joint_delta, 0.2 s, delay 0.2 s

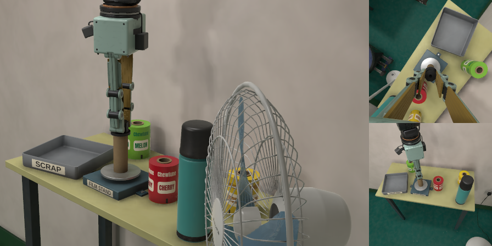R joints -33 60 84 0 35 97, 780 493 167, 0 0 -100, 90 45 0, 33. Torso joints 225. Camera -95 -478 590, 71 63 -31, 67 -74 3

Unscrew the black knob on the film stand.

R500497502501500128494
